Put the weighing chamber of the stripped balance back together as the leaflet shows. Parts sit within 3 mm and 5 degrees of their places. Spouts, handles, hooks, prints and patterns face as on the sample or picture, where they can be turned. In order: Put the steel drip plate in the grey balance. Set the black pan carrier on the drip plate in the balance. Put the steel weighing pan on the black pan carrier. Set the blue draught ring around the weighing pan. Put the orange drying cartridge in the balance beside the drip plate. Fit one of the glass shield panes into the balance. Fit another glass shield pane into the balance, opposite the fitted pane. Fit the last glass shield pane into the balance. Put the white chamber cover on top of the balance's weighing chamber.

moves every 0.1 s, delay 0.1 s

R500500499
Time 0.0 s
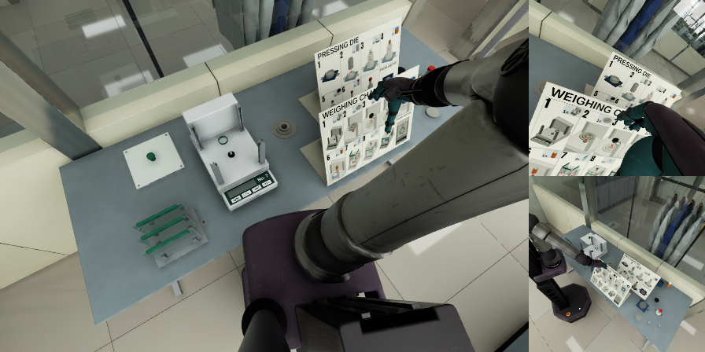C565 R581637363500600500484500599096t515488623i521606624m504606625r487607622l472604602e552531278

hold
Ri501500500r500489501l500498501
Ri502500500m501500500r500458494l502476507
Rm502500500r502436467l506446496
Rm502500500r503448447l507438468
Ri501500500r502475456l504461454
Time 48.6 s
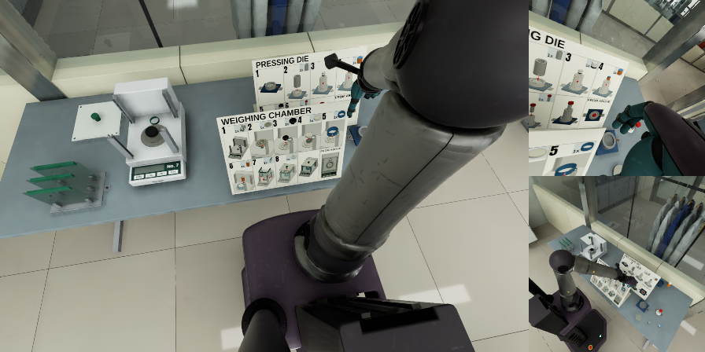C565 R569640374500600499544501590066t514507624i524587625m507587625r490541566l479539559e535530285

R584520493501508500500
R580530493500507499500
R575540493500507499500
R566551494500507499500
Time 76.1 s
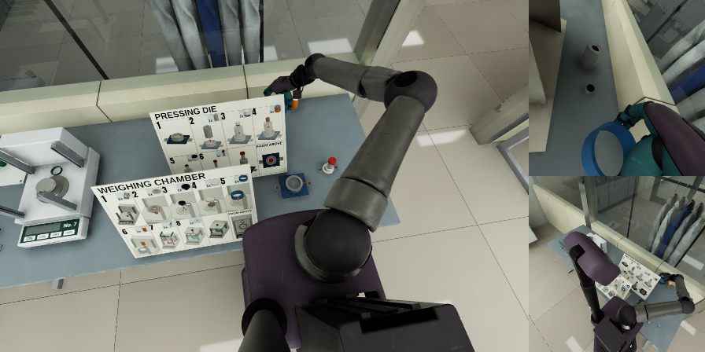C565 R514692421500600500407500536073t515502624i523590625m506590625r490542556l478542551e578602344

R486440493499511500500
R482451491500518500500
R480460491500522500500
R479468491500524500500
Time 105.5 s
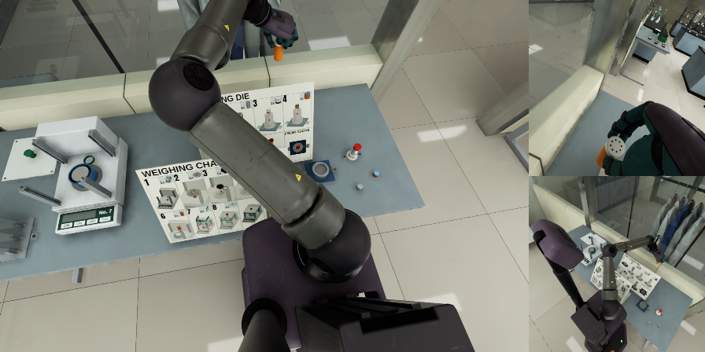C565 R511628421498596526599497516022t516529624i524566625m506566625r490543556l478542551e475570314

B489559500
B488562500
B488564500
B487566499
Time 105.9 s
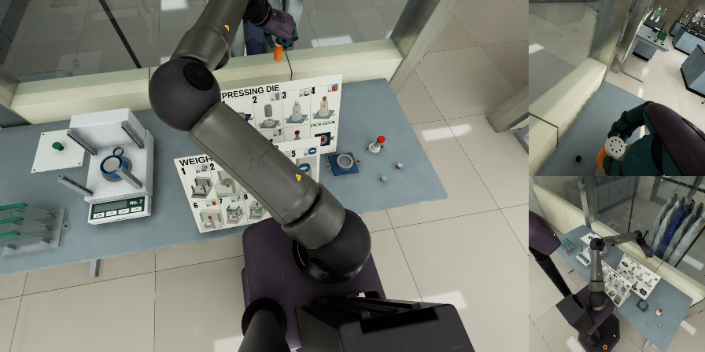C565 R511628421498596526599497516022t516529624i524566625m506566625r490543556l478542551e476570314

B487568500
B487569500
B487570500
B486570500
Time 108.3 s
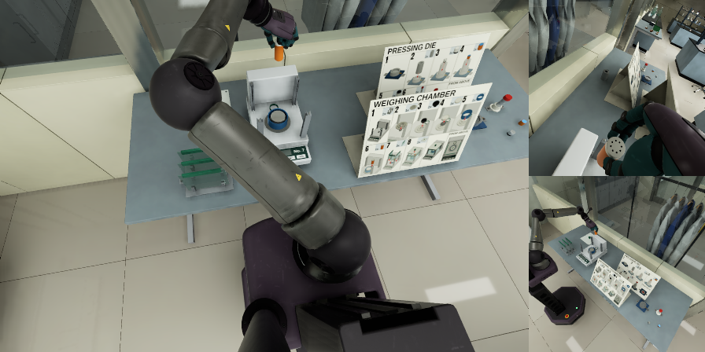C565 R512628422498596526599497516022t515529624i524565625m506566625r490543556l478542551e474570314

B498512500
B499508500
hold
hold
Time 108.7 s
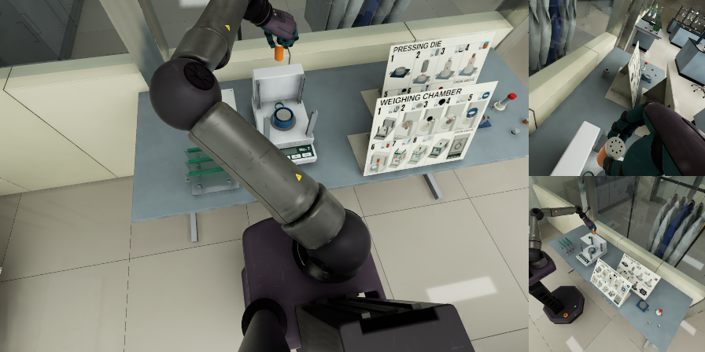C565 R512628421498596526599497516022t515529624i524565625m506566625r490543556l478542551e473570313

hold
hold
hold
R502507498
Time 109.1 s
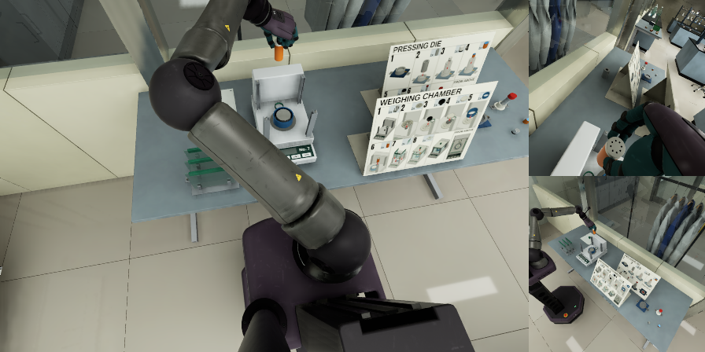C565 R511628421498596526599497516022t515529624i524565625m506566625r490543556l478542551e473570313

R504517498t502511497
R506531497
R507543497500500501500
R508553496
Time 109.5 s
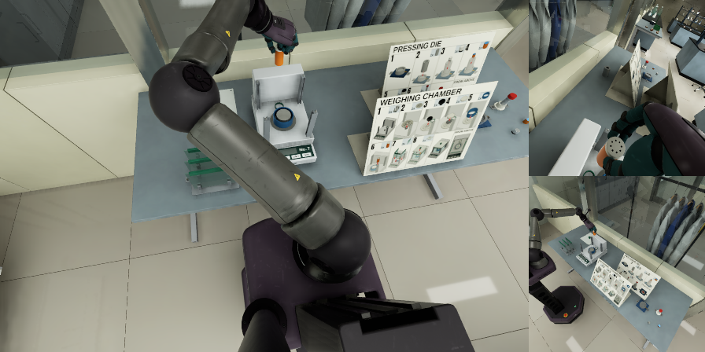C565 R512634421498597526599497516022t515529624i524565625m506566625r490543556l478542551e472572313

R509560496500499502500
R508564497
R507565497500499502500
R505565497
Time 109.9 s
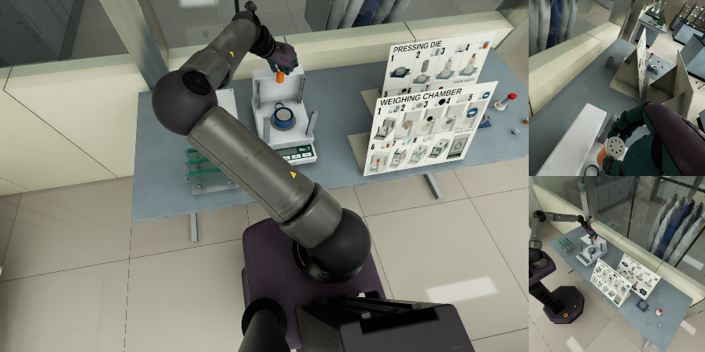C565 R514653420497597526599499517022t515529624i524565625m506566625r490543556l478542551e470578316

R504562498500499501500
R503554498500499501500
R502544498
R502532498
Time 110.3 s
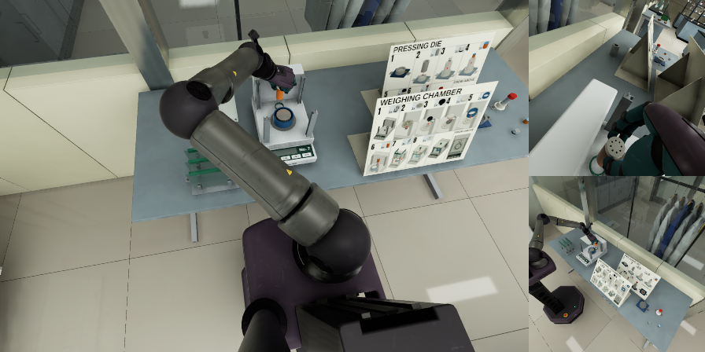C565 R515672420495597526598500518022t515529624i524565625m506566625r490543556l478542551e469587320

R501523499
R501513499
R501507499
hold
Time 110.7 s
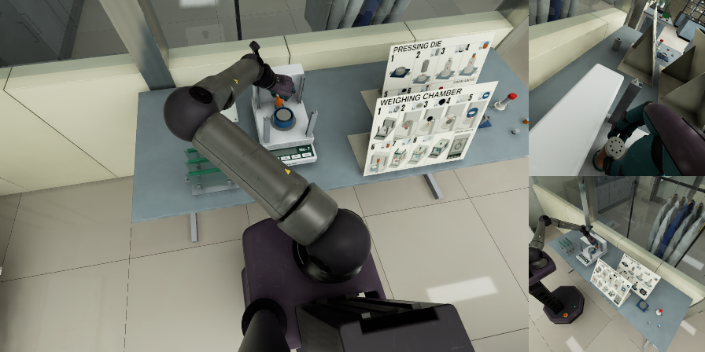C565 R515680420495597526598500518022t515529624i524565625m506566625r490543556l478542551e468592322

hold
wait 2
R501501500
R501503500
R502505500
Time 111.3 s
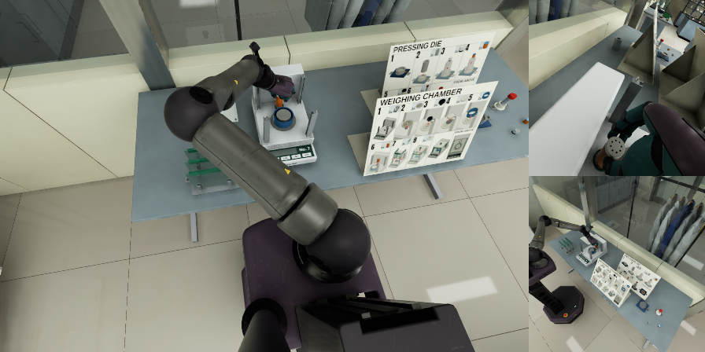C565 R515680420495597526598500518022t515529624i524565625m506566625r490543556l478542551e468592322

R502505499
R502505499
R501505499
R501506499
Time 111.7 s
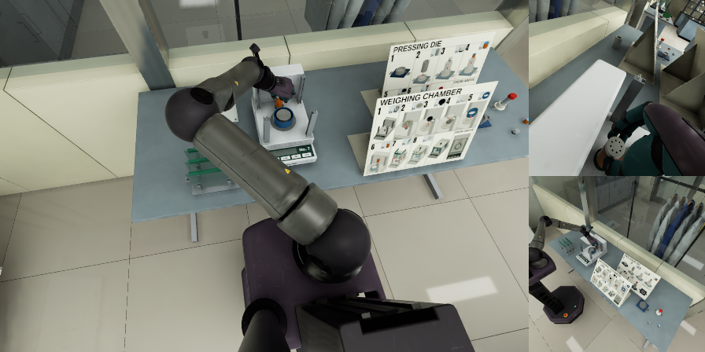C565 R515682420495597526598500518022t515529624i524565625m506566625r490543556l478542551e468593323

R501505500
hold
hold
R501501499
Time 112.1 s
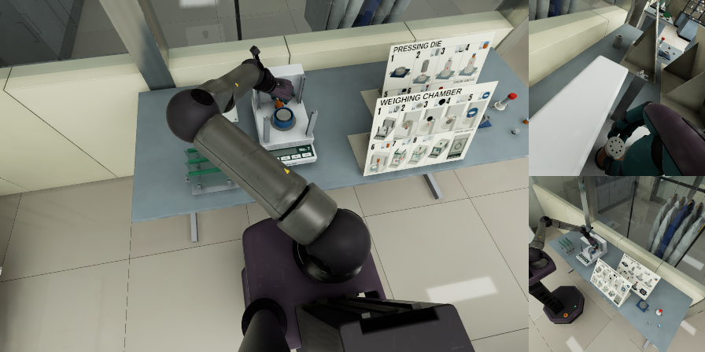C565 R515684420495597526598500518022t515529624i524565625m506566625r490543556l478542551e468595323

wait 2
Rt501505499i499497499m500498499
Rt499500500i500499500m500500501
Rt500498500i500502500m500502500
Rt500496500i500504500m500504500
Rt500493500i500507500m500507500r500499502l500499501
Rr500496504l501498505
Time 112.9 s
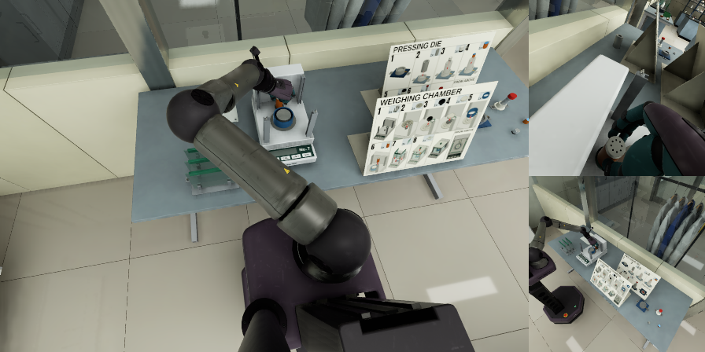C565 R515684420495597526598500518028t515526624i524568625m506569625r490543556l478542551e468595324

Rt500497500m500502500r500499505l500499503
Rr500499503l501498505
Ri499500500m500499500r500501504l501499504
hold
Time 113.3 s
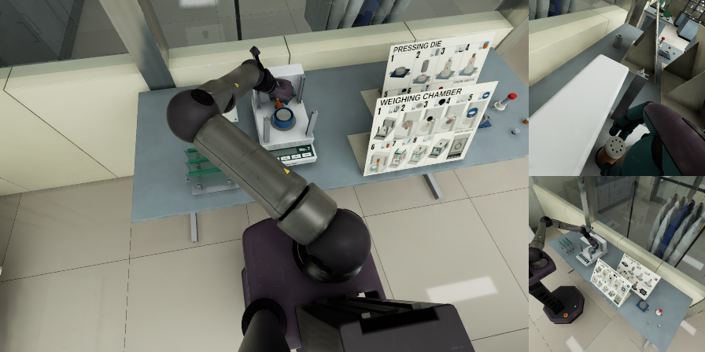C565 R515684420495597526598500518036t515521624i524573625m506573625r490541561l478540556e468595324

Rr500501503
Rr500500502l500500502
hold
hold
R501490498r500499501
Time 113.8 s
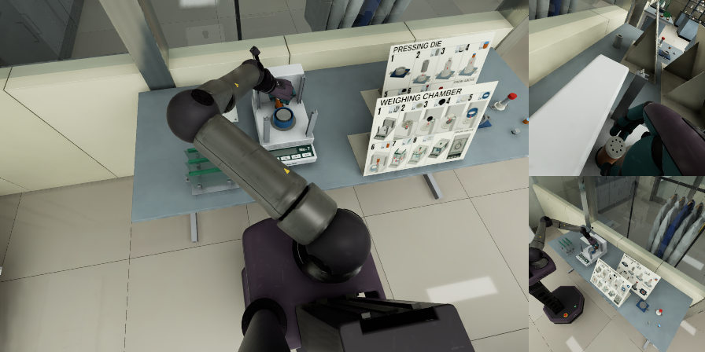C565 R515684420495597526598500518036t515521624i523573625m506572625r490541565l479539560e468595324

R498480496
R491469490500499500500r500499501
R483464483500496499500
R477470478499490498500
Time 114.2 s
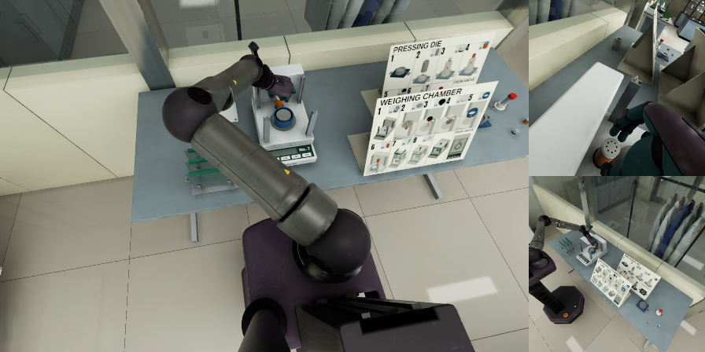C565 R514678419495596526598500519036t515521624i523573625m506572625r490540566l479539560e467592321

R475480476499483497500e488478467
R477489476498478496500
R478494478498476496500
R479496478498476496500
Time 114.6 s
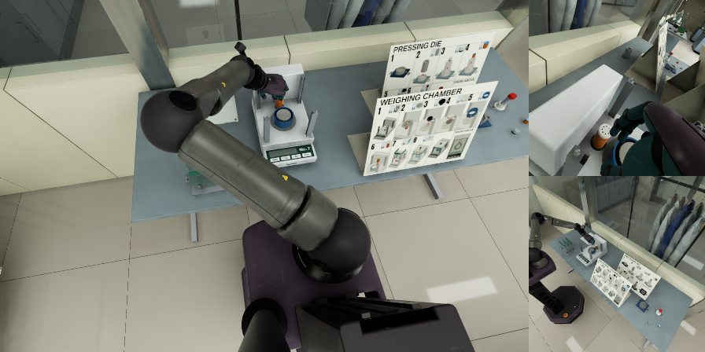C565 R506672412494597523593497536036t515521624i523573625m506572625r490540566l479539560e464584312

R480497480499477497500
R482497482499481497500
R486497485499486498500
R491499490
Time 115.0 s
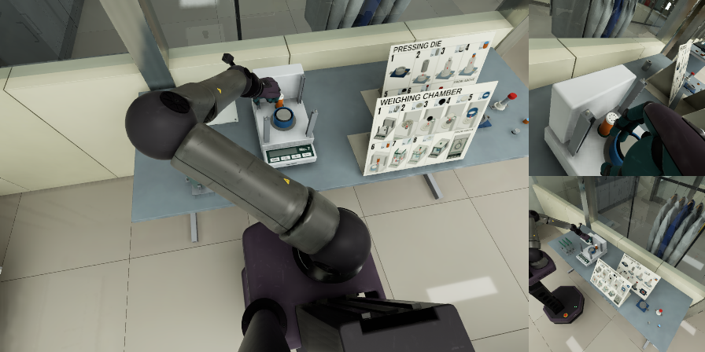C565 R499671406492598520582495557036t515521624i523573625m506572625r490540566l479539560e464576305

R496499494500496499500
hold
hold
hold
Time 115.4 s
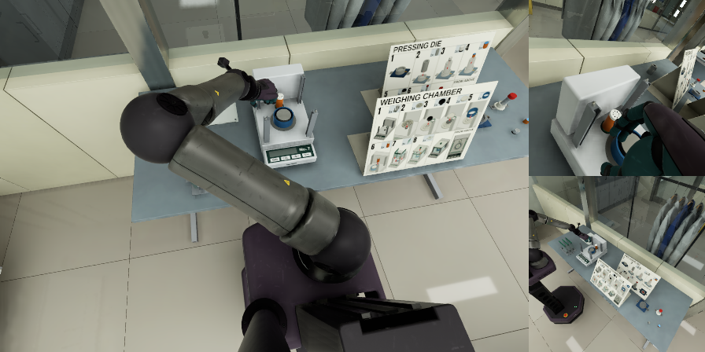C565 R497671404492598520579494561036t515521624i523573625m506572625r490540566l479539560e464575302

hold
Rt500496501i500505502m500502501r500500501
Rt500486502i500515502m500510502r500498512l501499504
Rt500475500i498526500m499522501r498512541l501500525
Rt500472498i498526498m498528500r496539554l497523546
Rt500479497i498517497m498524498r497565541l492558540
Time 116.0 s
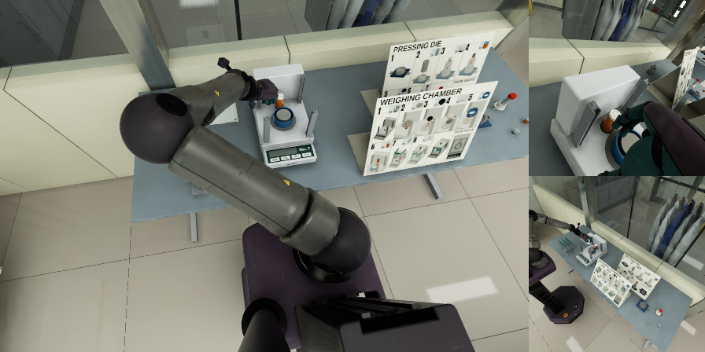C565 R498671404493598520579494561071t515504626i523593627m506587627r489541593l480537575e464575302

Ri499509498r499550517l492560519
Rr501527501l496543497
Rr501513498l500515495
R501498499t500505501i500495501m500493500r500498499l501490503
